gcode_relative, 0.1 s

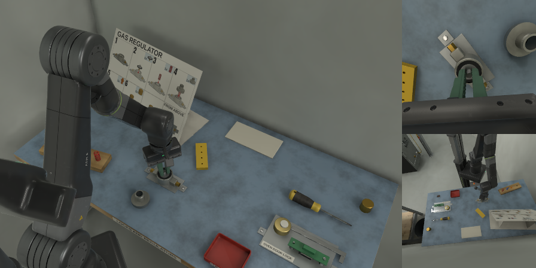R 297 -339 48, 0 1 -100, 0 100 1, 11. Base. Camera -413 -143 1010, 62 -29 -73, -42 -91 0

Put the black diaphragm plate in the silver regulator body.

G91 G1 X0.0 Y0.0 Z0.0 A0.0 B0.0 C0.0 S0.0
